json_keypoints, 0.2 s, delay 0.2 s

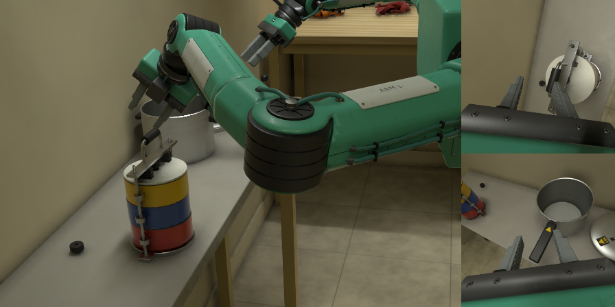R 525 -354 253, 70 33 -64, 42 -91 -1, 49. L 669 107 283, 57 -35 -75, -77 9 -63, 48. Base. Camera 327 1273 704, 15 -91 -39, -99 -13 -7
{"right": {"points": [442.1, -393.8, 330.2, 510.8, -323.0, 253.6, 540.1, -386.0, 253.2]}, "left": {"points": [601.3, 148.5, 372.5, 643.3, 110.3, 261.5, 695.6, 103.8, 304.2]}, "base": [0.0, 0.0, 0.000]}

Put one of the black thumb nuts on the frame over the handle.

{"right": {"points": [442.9, -393.9, 329.6, 511.6, -323.1, 253.0, 540.9, -386.1, 252.5]}, "left": {"points": [690.7, 181.8, 391.5, 724.4, 133.0, 281.8, 782.0, 142.2, 316.4]}, "base": [-0.1, -0.1, 0.000]}
